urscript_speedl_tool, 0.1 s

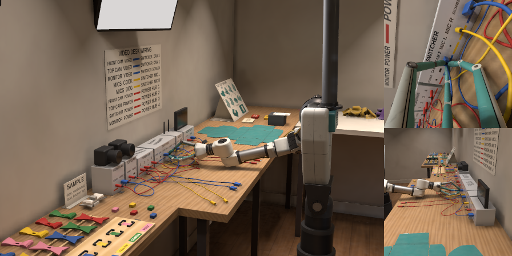R -107 680 2343, -92 24 31, 18 96 -21, 6, tips 0 -15 198, 5 4 199, -7 2 198. Base. Camera 717, 0 22 98, 100 0 0

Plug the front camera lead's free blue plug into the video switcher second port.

speedl(in_tool([0.000, 0.000, 0.000, 0.00, 0.00, 0.00]), a=5)
rq_move(201)
set_thumb([0.000, -0.023, -0.002])
set_index([0.023, 0.010, -0.003])
set_middle([-0.019, 0.034, 0.004])
set_base([0.000, 0.000, 0.00])
